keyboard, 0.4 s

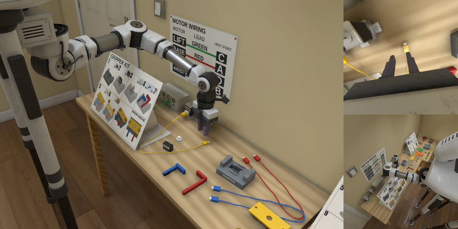R 130 702 938, -1 100 1, 51 1 -86, 30. Base. Camera 766, 0 55 83, 100 0 0

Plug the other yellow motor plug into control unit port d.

> d7 f22 s13 e1
